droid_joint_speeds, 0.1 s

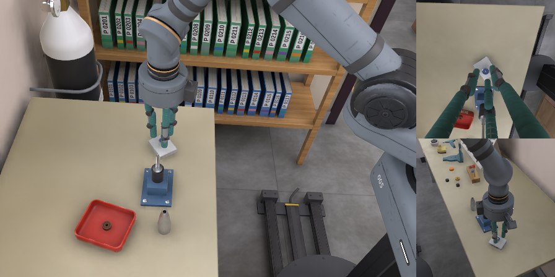R joints 37 -12 52 96 -10 37 -168, 549 -259 51, 0 0 -100, -72 -70 0, 31. Torso joints 722. Camera 511 371 781, -7 -65 -76, -100 0 10

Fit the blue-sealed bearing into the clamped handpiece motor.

[0.00, 0.01, 0.08, -0.04, 0.01, -0.04, 0.01, 0.76, 0.000]
